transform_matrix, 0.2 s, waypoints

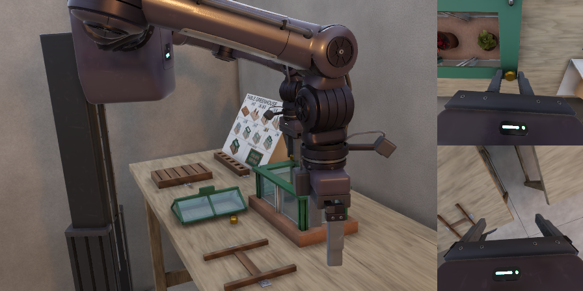R 427 -440 1073, 0 0 -100, 4 -100 0, 110. L 470 249 995, 0 0 -100, -33 94 0, 34. Base. Camera 308 -1023 1391, -6 96 -27, 100 4 -7
right matrix: 0.999 0.043 0.005 0.427 0.043 -0.999 0.004 -0.440 0.005 -0.003 -1.000 1.073; gripper: 0.110
left matrix: -0.943 -0.332 -0.003 0.470 -0.332 0.943 0.001 0.249 0.002 0.002 -1.000 0.995; gripper: 0.034
base: 0.000 0.000 0.000

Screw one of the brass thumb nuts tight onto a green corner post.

right matrix: 0.999 0.043 0.005 0.427 0.043 -0.999 0.003 -0.440 0.005 -0.002 -1.000 1.073
left matrix: -0.930 -0.367 -0.003 0.469 -0.367 0.930 0.001 0.250 0.003 0.002 -1.000 0.995; gripper: 0.020
